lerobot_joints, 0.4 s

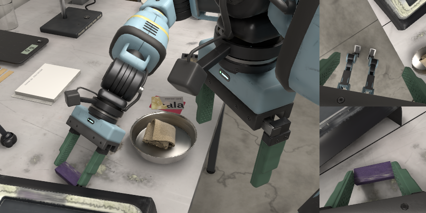R joints 106 64 -94 110 -129 38 40, 600 -281 31, 68 28 -68, 39 -92 1, 65. L joints 144 8 -87 88 116 -97 82, 431 -27 264, 0 0 -100, 0 -100 0, 110. Torso joints 401. Camera 647 211 567, -35 -70 -63, -90 44 1
{"right_j1.pos": 106.5, "right_j2.pos": 64.4, "right_j3.pos": -94.2, "right_j4.pos": 110.2, "right_j5.pos": -128.8, "right_j6.pos": 37.8, "right_j7.pos": 40.5, "right_grip.pos": 59, "left_j1.pos": 143.7, "left_j2.pos": 8.2, "left_j3.pos": -87.4, "left_j4.pos": 88.0, "left_j5.pos": 116.2, "left_j6.pos": -96.8, "left_j7.pos": 82.1, "left_grip.pos": 100, "t1.pos": 400.6}

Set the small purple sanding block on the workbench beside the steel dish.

{"right_j1.pos": 114.7, "right_j2.pos": 63.7, "right_j3.pos": -96.9, "right_j4.pos": 106.3, "right_j5.pos": -107.1, "right_j6.pos": 52.4, "right_j7.pos": 18.3, "right_grip.pos": 54, "left_j1.pos": 143.7, "left_j2.pos": 8.2, "left_j3.pos": -87.4, "left_j4.pos": 88.1, "left_j5.pos": 116.2, "left_j6.pos": -96.8, "left_j7.pos": 82.1, "left_grip.pos": 100, "t1.pos": 400.6}
